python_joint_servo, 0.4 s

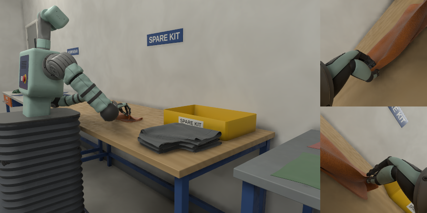R joints 39 29 -62 109 -3 -92 108, 511 -57 54, 58 0 -81, 81 0 58, 0, tips 12 30 106, 21 42 105, 2 42 107. L joints 25 33 -36 115 30 -91 79, 484 152 17, 15 -1 -99, -99 0 -15, 6, tips 15 -35 100, 17 -52 103, 4 -56 103. Torso joints 249. Base. Camera -288 -1369 349, 63 76 -16, 77 -63 0
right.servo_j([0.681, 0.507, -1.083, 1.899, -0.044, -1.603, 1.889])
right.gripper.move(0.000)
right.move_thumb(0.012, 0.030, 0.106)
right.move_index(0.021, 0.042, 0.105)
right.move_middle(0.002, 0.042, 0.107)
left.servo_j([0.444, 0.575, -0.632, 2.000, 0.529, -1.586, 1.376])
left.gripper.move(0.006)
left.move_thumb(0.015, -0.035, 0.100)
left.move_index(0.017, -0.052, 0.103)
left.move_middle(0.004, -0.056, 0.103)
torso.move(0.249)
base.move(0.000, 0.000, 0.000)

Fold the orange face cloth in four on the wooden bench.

right.servo_j([0.682, 0.506, -1.083, 1.897, -0.044, -1.602, 1.889])
right.move_thumb(0.014, 0.051, 0.098)
right.move_index(0.017, 0.032, 0.101)
right.move_middle(0.004, 0.033, 0.102)
left.servo_j([0.445, 0.576, -0.640, 1.987, 0.497, -1.555, 1.373])
left.gripper.move(0.000)
left.move_thumb(0.015, -0.047, 0.096)
left.move_index(0.017, -0.041, 0.100)
left.move_middle(0.003, -0.049, 0.103)
